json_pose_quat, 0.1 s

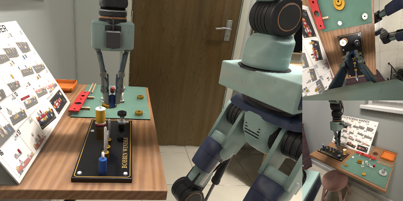R 478 -83 916, -1 -1 -100, -95 32 1, 15. Base. Camera 689 492 1137, -46 -81 -35, -88 47 7
{"arm": {"position": [0.478, -0.083, 0.916], "rotation": [0.006, 0.583, -0.813, -0.001], "gripper": 0.015}, "base": [0.000, 0.000, 0.000]}

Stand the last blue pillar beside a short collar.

{"arm": {"position": [0.489, -0.066, 0.903], "rotation": [0.001, 0.556, -0.831, 0.000], "gripper": 0.010}}
